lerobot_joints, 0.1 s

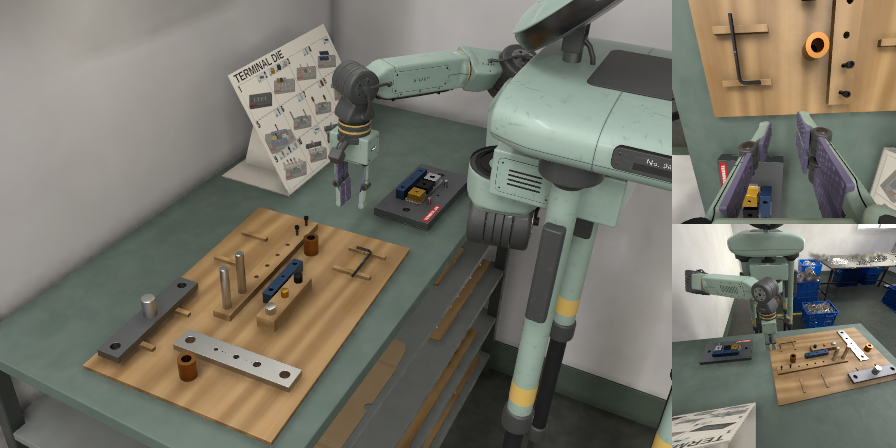R joints 77 110 -66 131 -60 93 -33, 541 -25 951, 0 0 -100, 100 4 0, 30. Torso joints 605. Base. Camera -77 1091 1707, 43 -72 -54, -86 -51 1
{"j1.pos": 77.0, "j2.pos": 109.8, "j3.pos": -66.5, "j4.pos": 131.4, "j5.pos": -59.8, "j6.pos": 93.4, "j7.pos": -32.6, "grip.pos": 25, "t1.pos": 604.9, "forward.pos": 0.0, "left.pos": 0.0, "turn_left.pos": 0.0}

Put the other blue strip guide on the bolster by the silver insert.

{"j1.pos": 66.6, "j2.pos": 110.2, "j3.pos": -67.5, "j4.pos": 130.3, "j5.pos": -60.4, "j6.pos": 92.8, "j7.pos": -24.1, "grip.pos": 25, "t1.pos": 605.1, "forward.pos": -0.2, "left.pos": 0.0, "turn_left.pos": 0.0}
